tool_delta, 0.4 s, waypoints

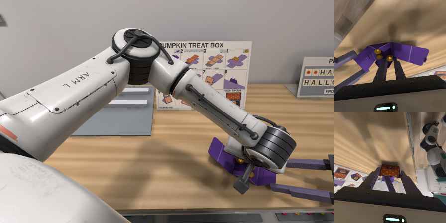R 328 456 211, -71 58 40, -49 0 -87, 75. L 249 462 274, 25 87 44, -87 0 49, 23. Base. Head 31 43. Camera 500, 0 68 73, 100 0 0

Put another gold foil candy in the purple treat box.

R500500500500500500495 L508501517500500500497 B500500500 E500500
